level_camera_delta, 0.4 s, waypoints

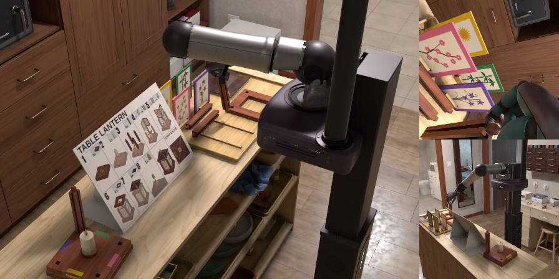R 40 1074 1801, 26 84 47, -88 0 48, 7, tips 16 31 124, 16 63 126, 7 44 67, -10 42 59, -21 41 54. Base. Camera 2148, 0 60 80, 100 0 0

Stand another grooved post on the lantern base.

R449433425498485500493t502515495i503484495m500501497r500501497l500501498 B500500500
